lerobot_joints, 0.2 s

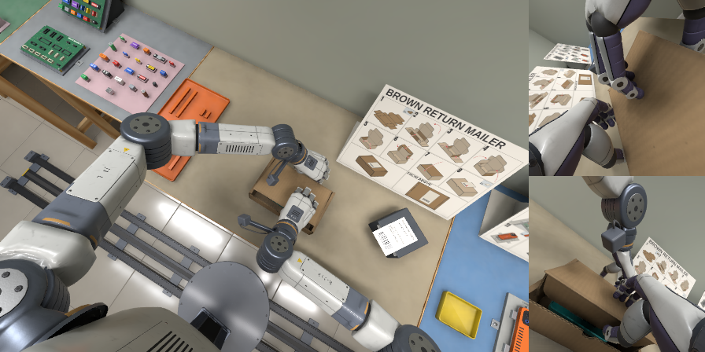R joints 52 20 -95 109 -5 -85 92, 490 23 900, 32 3 -95, 94 8 32, 51, tips 15 13 124, 21 77 125, 4 80 125, -13 74 121, -27 75 109. L joints 61 26 -85 72 84 -39 -45, 610 44 854, 20 4 -98, -18 98 1, 47, tips 15 -15 125, 21 -78 125, 4 -77 126, -12 -78 122, -28 -80 109. Torso joints 789. Base. Camera 303 17 1645, 26 17 -95, 60 -80 2
{"right_j1.pos": 52.0, "right_j2.pos": 20.4, "right_j3.pos": -94.7, "right_j4.pos": 109.2, "right_j5.pos": -5.3, "right_j6.pos": -85.0, "right_j7.pos": 91.6, "right_grip.pos": 53, "right_thumb_x.pos": 14.8, "right_thumb_y.pos": 12.6, "right_thumb_z.pos": 124.0, "right_index_x.pos": 21.2, "right_index_y.pos": 77.2, "right_index_z.pos": 125.1, "right_middle_x.pos": 3.9, "right_middle_y.pos": 79.8, "right_middle_z.pos": 125.2, "right_ring_x.pos": -12.5, "right_ring_y.pos": 74.4, "right_ring_z.pos": 121.3, "right_little_x.pos": -27.4, "right_little_y.pos": 74.5, "right_little_z.pos": 109.0, "left_j1.pos": 61.4, "left_j2.pos": 25.9, "left_j3.pos": -85.2, "left_j4.pos": 71.8, "left_j5.pos": 83.9, "left_j6.pos": -38.9, "left_j7.pos": -45.1, "left_grip.pos": 49, "left_thumb_x.pos": 15.1, "left_thumb_y.pos": -15.2, "left_thumb_z.pos": 124.9, "left_index_x.pos": 21.5, "left_index_y.pos": -77.5, "left_index_z.pos": 125.4, "left_middle_x.pos": 3.7, "left_middle_y.pos": -77.4, "left_middle_z.pos": 125.5, "left_ring_x.pos": -12.3, "left_ring_y.pos": -78.5, "left_ring_z.pos": 121.7, "left_little_x.pos": -27.7, "left_little_y.pos": -80.4, "left_little_z.pos": 108.8, "t1.pos": 789.3, "forward.pos": 0.0, "left.pos": 0.0, "turn_left.pos": 0.0}

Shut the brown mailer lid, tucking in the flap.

{"right_j1.pos": 53.7, "right_j2.pos": 20.5, "right_j3.pos": -92.1, "right_j4.pos": 109.8, "right_j5.pos": 5.3, "right_j6.pos": -85.7, "right_j7.pos": 88.7, "right_grip.pos": 40, "right_thumb_x.pos": 15.4, "right_thumb_y.pos": 19.4, "right_thumb_z.pos": 123.5, "right_index_x.pos": 21.1, "right_index_y.pos": 73.9, "right_index_z.pos": 125.0, "right_middle_x.pos": 3.8, "right_middle_y.pos": 74.6, "right_middle_z.pos": 124.4, "right_ring_x.pos": -12.5, "right_ring_y.pos": 73.8, "right_ring_z.pos": 121.1, "right_little_x.pos": -27.4, "right_little_y.pos": 74.3, "right_little_z.pos": 109.0, "left_j1.pos": 61.4, "left_j2.pos": 26.1, "left_j3.pos": -85.3, "left_j4.pos": 72.2, "left_j5.pos": 83.6, "left_j6.pos": -38.8, "left_j7.pos": -44.8, "left_grip.pos": 49, "left_thumb_x.pos": 17.5, "left_thumb_y.pos": -14.7, "left_thumb_z.pos": 124.6, "left_index_x.pos": 21.5, "left_index_y.pos": -77.4, "left_index_z.pos": 126.3, "left_middle_x.pos": 3.8, "left_middle_y.pos": -77.3, "left_middle_z.pos": 125.3, "left_ring_x.pos": -12.2, "left_ring_y.pos": -78.6, "left_ring_z.pos": 121.7, "left_little_x.pos": -27.8, "left_little_y.pos": -80.4, "left_little_z.pos": 108.8, "t1.pos": 787.7, "forward.pos": 0.0, "left.pos": 0.1, "turn_left.pos": 0.0}
